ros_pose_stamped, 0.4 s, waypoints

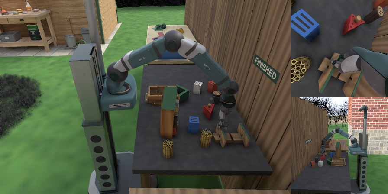R 605 -224 885, -10 -60 -79, 31 74 -60, 0, tips 41 54 117, 21 48 122, 4 48 120. Base. Camera 141 -942 1599, 6 83 -55, 100 -9 -3
pose: {position: {x: 0.6046, y: -0.2242, z: 0.8851}, orientation: {x: 0.164, y: 0.932, z: -0.322, w: 0.001}}
gripper: {position: 0.0000}
thumb: {thumb_x: 0.0408, thumb_y: 0.0540, thumb_z: 0.1169}
index: {index_x: 0.0213, index_y: 0.0482, index_z: 0.1217}
middle: {middle_x: 0.0043, middle_y: 0.0481, middle_z: 0.1200}
base: {forward: 0.0000, left: 0.0000, turn_left: 0.000}

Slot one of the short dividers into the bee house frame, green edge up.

pose: {position: {x: 0.6019, y: -0.2149, z: 0.9137}, orientation: {x: 0.184, y: 0.930, z: -0.317, w: -0.010}}
thumb: {thumb_x: 0.0287, thumb_y: 0.0580, thumb_z: 0.1172}
index: {index_x: 0.0210, index_y: 0.0433, index_z: 0.1192}
middle: {middle_x: 0.0050, middle_y: 0.0483, middle_z: 0.1202}
